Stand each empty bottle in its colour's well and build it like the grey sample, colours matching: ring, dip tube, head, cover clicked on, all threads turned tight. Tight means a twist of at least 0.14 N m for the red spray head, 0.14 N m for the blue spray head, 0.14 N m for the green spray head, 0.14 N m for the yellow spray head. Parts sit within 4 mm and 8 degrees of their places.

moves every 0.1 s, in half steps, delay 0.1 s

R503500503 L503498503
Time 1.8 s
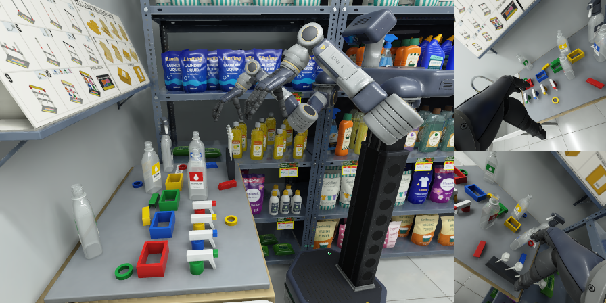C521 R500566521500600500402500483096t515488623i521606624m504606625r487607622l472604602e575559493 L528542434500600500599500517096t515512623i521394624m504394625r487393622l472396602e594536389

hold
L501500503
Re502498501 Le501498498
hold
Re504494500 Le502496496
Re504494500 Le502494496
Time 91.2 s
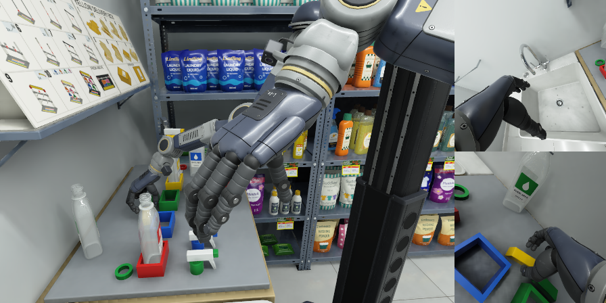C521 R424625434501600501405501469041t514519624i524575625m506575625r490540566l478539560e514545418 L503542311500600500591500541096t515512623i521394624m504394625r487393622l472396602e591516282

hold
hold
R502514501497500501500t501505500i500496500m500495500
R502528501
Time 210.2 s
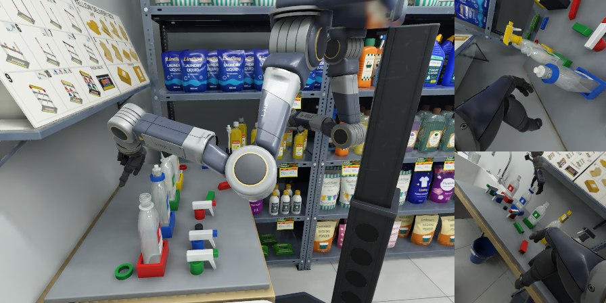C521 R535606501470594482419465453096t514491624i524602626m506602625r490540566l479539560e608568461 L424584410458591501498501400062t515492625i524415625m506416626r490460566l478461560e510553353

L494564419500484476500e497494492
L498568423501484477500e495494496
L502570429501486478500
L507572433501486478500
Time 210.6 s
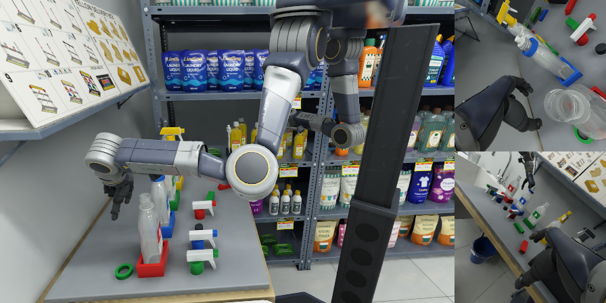C521 R535605501470594482419465453096t514491624i524602626m506602625r490540566l479539560e608568460 L423599392474597499510501400062t515492625i524415625m506416626r490460566l478461560e510551351

L510576437501486477500
L514576443502486479500
L514572452502488481500
L516562463503490484500
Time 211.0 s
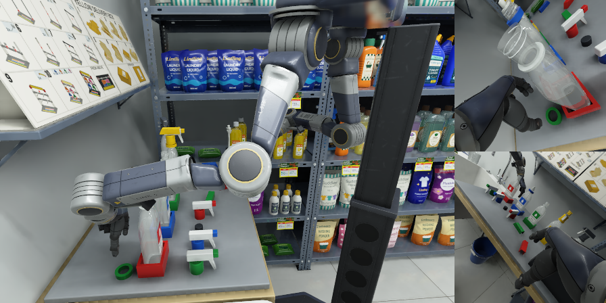C521 R535605501470594482419465453096t514491624i524602626m506602625r490540566l479539560e608568461 L425616378491600499520500402062t515492625i524415625m506416626r490460566l478461560e507551352

L513548475503492488500
L510534487501494492500
L507516494
hold
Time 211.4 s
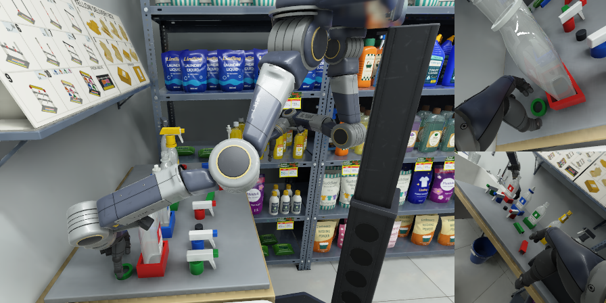C521 R535605501470594482419465453096t514491624i524602626m506602625r490540566l479539560e608568461 L428626374500600500525500403062t515492625i524415625m506416626r490460566l478461560e502550355

hold
L502498501
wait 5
L504498502
hold
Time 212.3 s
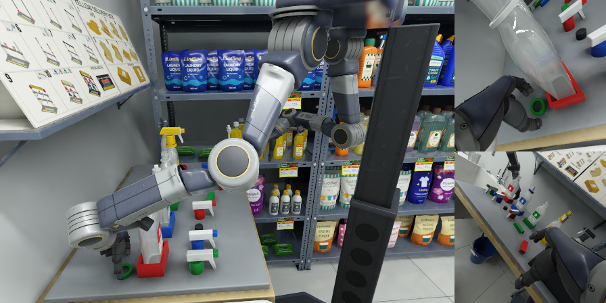C521 R535605501470594482419465453096t514491624i524602626m506602625r490540566l479539560e608568461 L427626374500600500525500403062t515492625i524415625m506416626r490460566l478461560e502550355

hold
L502512501500498500500t500499500i500502500m500502500
L502526501t500495500i500505500m500506500
L502526501i500505500
L502518501t500496500i500505500m500506500
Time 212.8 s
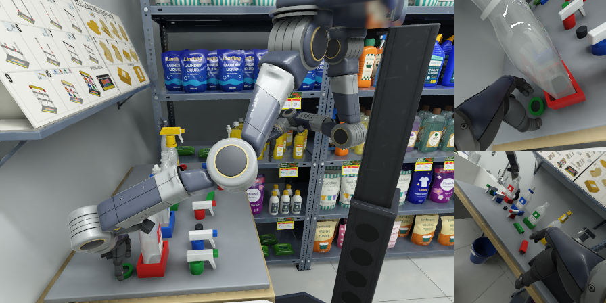C521 R535605501470594482419465453096t514491624i524602626m506602625r490540566l479539560e608568461 L427629374500600500526500403058t515490625i524417625m506418626r490460566l478461560e501550356

L502510501t500496500i500505500m500506500
L502504501t500496500i500505500m500506500
L502500501t500496500i500505500m500506500
Lt500496500i500505500m500506500
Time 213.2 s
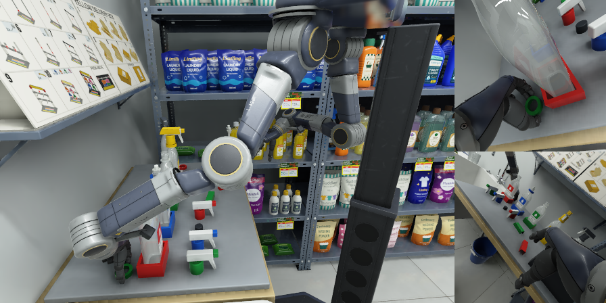C521 R535605501470594482419465453096t514491624i524602626m506602625r490540566l479539560e608568461 L427633374500600500526500403045t515485625i524424625m506426626r490460566l478461560e499550358

Lt500495500i500505500m500506499
Lt500500499i500505500m500501499
Lt500501500i500505500
Lt500496500i500501500m500502500
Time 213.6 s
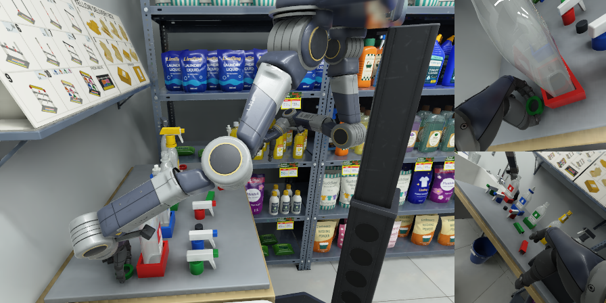C521 R535605501470594482419465453096t514491624i524602626m506602625r490540566l479539560e608568460 L427633374500600500526500403039t515483625i524429625m506430626r490460566l478461560e499550358

L504494502t501490499i499501499m500505499r500500498l501500499
L503476503t501491499m500504499r500500497l501500497e511498485
L503454508e521498476
L503432519t500493499i500504500m500504499r500500497l501500497e528500475
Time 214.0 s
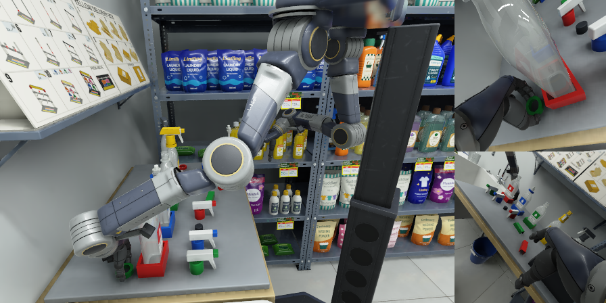C521 R535606501470594482419465453096t514491624i524602626m506602625r490540566l479539560e608568461 L427631374500600500526500403037t515482624i524429625m506431625r490460565l479461558e500550356

L504418537t500491499m500505499r500500497
L502412551503496499500r500500497l500500498
L501412559504494500500i499504499r500500497l500500498
L501416568506492501500t500490499i499505499m500506498l500499498
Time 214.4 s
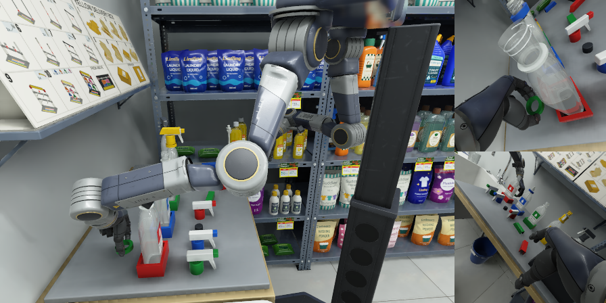C521 R535605501470594482419465453096t514491624i524602626m506602625r490540566l479539560e608568461 L427614381500600500527500404037t515482624i524430626m507431626r490460561l479461555e506550352

L501420572507490503500t500489499r500499497l500499498e508502497
L504424578507488503500t501489498
L505428580508488501500t501488498l500499498
L504434587508490501500r499499499
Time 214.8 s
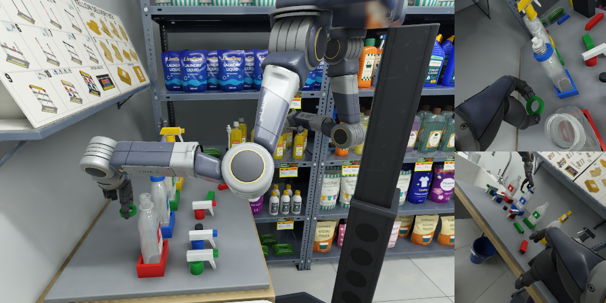C521 R535605501470594482419465453096t514491624i524602626m506602625r490540566l479539560e608568461 L427597397498600505534505406036t515482625i524430626m507431626r490459558l479460553e508551352

L507438590508490501500m499506498l500499499
L511442592507488503500e487502514
L512446592509488504500r500499499l500499499e485502515
L515452596509488504500e482504521
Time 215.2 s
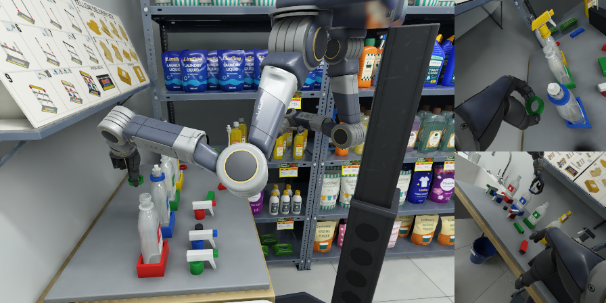C521 R535605501470594482419465453096t514491624i524602626m506602625r490540566l479539560e608568461 L428583417496599510542511410036t515481625i524430626m506431625r490459557l478459551e506552355

L521458598507488503500e480506526
L527464599507490503500e483508530
L533472595507490503500e487510531
L537482586507490503500e495514533
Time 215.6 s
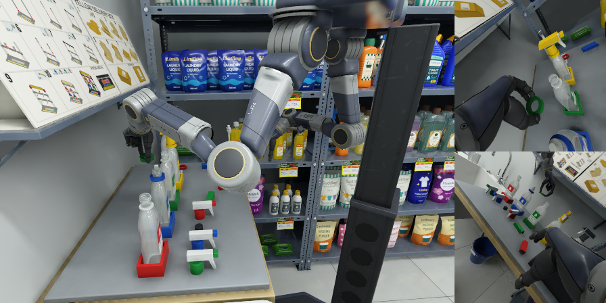C521 R535605501470594482419465453096t514491624i524602626m506602625r490540566l479539560e608568460 L431574438493599515549517414036t515481625i524430626m506431625r490458556l478458550e502553360

L539490571506490502500e503516529
L537504551504492502500e511518524
L529514530503496503500
L516510513
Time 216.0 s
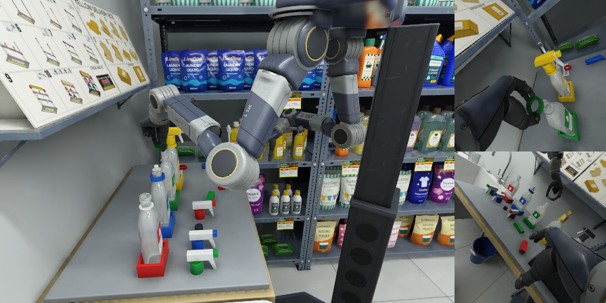C521 R535606501470594482419465453096t514491624i524602626m506602625r490540566l479539560e608568460 L439572454490598518554521419036t515481625i524430626m506431625r490458556l478458550e502556366

L506502502502500501500
hold
hold
hold
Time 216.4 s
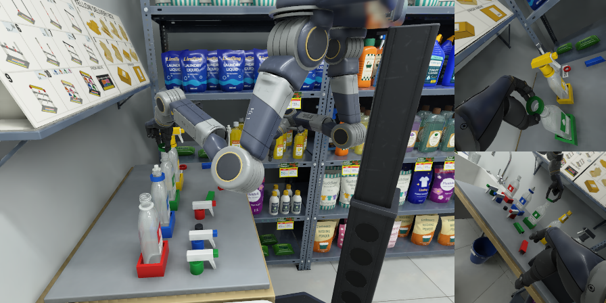C521 R535606501470594482419465453096t514491624i524602626m506602625r490540566l479539560e608568460 L441574456489597519554522419036t515481625i524430626m506431625r490458556l478458550e504558367

hold
Lt500488498i499506499r500499500
L503500497
hold
hold
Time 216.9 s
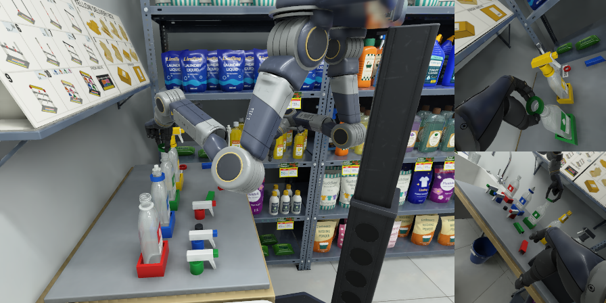C521 R535606501470594482419465453096t514491624i524602626m506602625r490540566l479539560e608568460 L441574456489597519554522419036t515481625i523430626m506431625r490457556l478458550e504558367

hold
L504506502
L504512502
L503514499
L503510499
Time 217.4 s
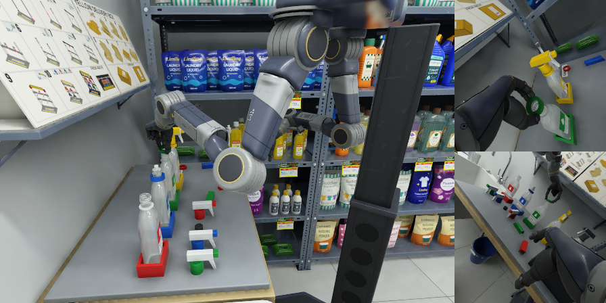C521 R535606501470594482419465453096t514491624i524602626m506602625r490540566l479539560e608568460 L441576456489597519554522419036t514481625i523430626m506431625r490457556l478458550e505558367

L501506503
L498504506497500501500
L498502506494500498500
L500504504490500493500
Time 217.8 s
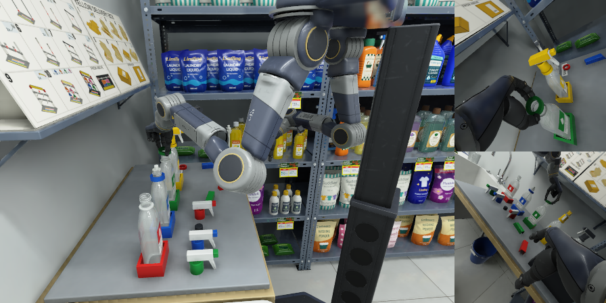C521 R535605501470594482419465453096t514491624i524602626m506602625r490540566l479539560e608568460 L440577457489598518554521419036t514481625i523430626m506431625r490457556l478458550e505559368

L500510504481500488500
L498514506477500483500
L498522506480500487500
L501530503488500493500
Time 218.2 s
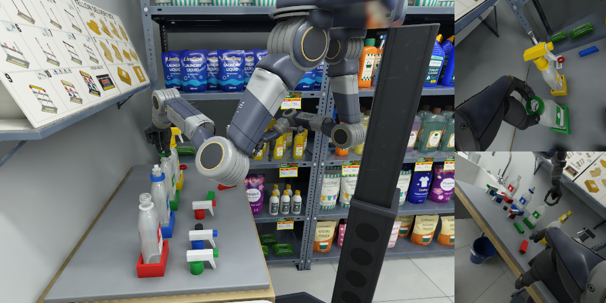C521 R535606501470594482419465453096t514491624i524602626m506602625r490540566l479539560e608568460 L440580457499600504556504417036t514481625i523430626m506431625r490457556l478458550e496554370

L504522500494500498500
hold
L503498499
hold
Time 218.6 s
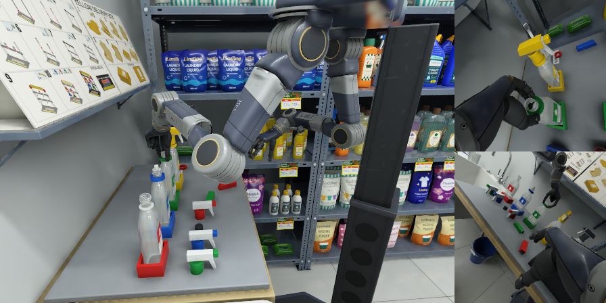C521 R535605501470594482419465453096t514491624i524602626m506602625r490540566l479539560e608568460 L440584457501600500556500417036t514481625i523430626m506431625r490457556l478458550e494553372

hold
hold
L503496499t500494499i500503499m500503499
Lt499500500i500501500m500501500
L503496499t500501500i500498500m500498500
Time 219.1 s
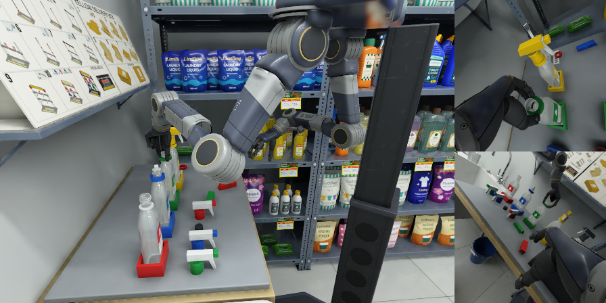C521 R535606501470594482419465453096t514491624i524602626m506602625r490540566l479539560e608568460 L440584457501600500556500417037t514482625i524430626m506431625r490457556l478458550e494553372

Lt500502500i500497500m500497500
Lt500503500i500496500m500496500
Lt501507500i500491500m500490500r500501502l500501501
Li500490500m500489500r500502504l501502505
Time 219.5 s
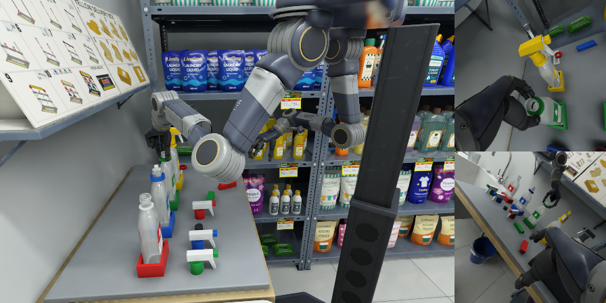C521 R535606501470594482419465453096t514491624i524602626m506602625r490540566l479539560e608568460 L440584457501600500556500417044t514485625i524426626m506427626r490457556l478458550e494553372

Lt501503500r500501503l500501504
Lr500501506l501502504
R500496500t501505500i500498500m500496500 L503496499l500501504
R492480503502504496500t501513500i500490500m500488500 L503478499r500501505l501501504
